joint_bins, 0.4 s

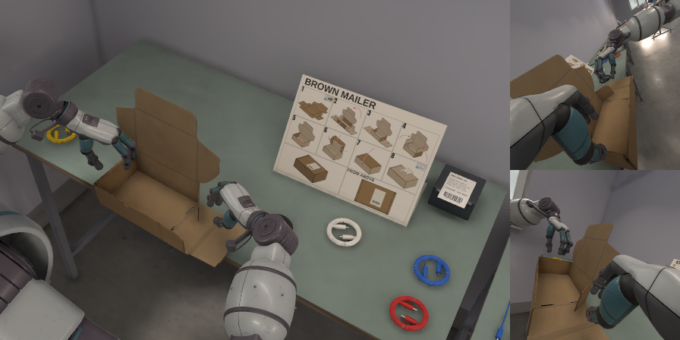R joints 32 45 -18 100 105 -50 -46, 647 -210 887, 9 57 -81, 58 63 51, 27, tips 22 34 153, 30 81 154, 6 82 154. L joints 42 39 -27 120 62 -70 -14, 599 97 932, 7 -15 -99, -52 84 -16, 55, tips 21 -20 153, 29 -96 155, 6 -96 154. Torso joints 502. Base. Camera -149 -772 2053, 60 34 -72, 53 -85 3

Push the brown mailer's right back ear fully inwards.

134 118 123 112 125 127 120 59 128 128 128 128 128 128 128 128 128 153 120 106 109 146 114 76 119 128 128 128 128 128 128 128 128 128 128 128 128 128
